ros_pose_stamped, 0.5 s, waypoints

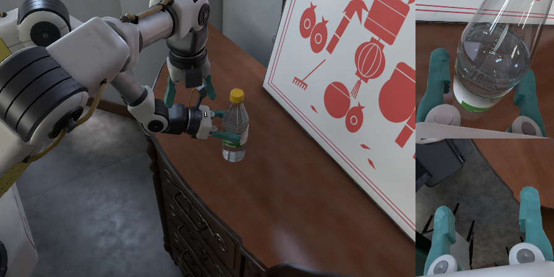R 526 -45 1202, 0 0 -100, 97 -25 0, 72. L 656 -6 1016, 88 -37 -29, -39 -92 0, 72. Camera 254 -620 1780, 32 59 -74, 87 -48 -1
right_pose: {position: {x: 0.5263, y: -0.0454, z: 1.2021}, orientation: {x: 0.791, y: 0.611, z: -0.001, w: 0.000}}
right_gripper: {position: 0.0718}
left_pose: {position: {x: 0.6558, y: -0.0064, z: 1.0163}, orientation: {x: 0.789, y: -0.158, z: 0.582, w: 0.117}}
left_gripper: {position: 0.0720}

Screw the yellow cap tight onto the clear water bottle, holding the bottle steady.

right_pose: {position: {x: 0.5262, y: -0.0454, z: 1.2022}, orientation: {x: 0.791, y: 0.611, z: -0.001, w: 0.000}}
left_pose: {position: {x: 0.6304, y: 0.0044, z: 1.0245}, orientation: {x: 0.789, y: -0.158, z: 0.582, w: 0.117}}
